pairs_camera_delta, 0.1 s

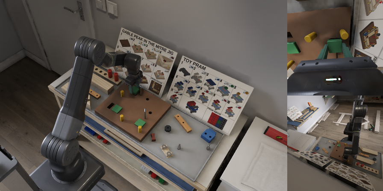R -56 -39 1573, 0 66 75, 60 -60 53, 45. Base. Camera 1226, 0 -66 -75

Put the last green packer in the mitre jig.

position x=+3 y=+4 z=+7 grip=-10 | base forward=+0 left=+0 turn_left=+0.0
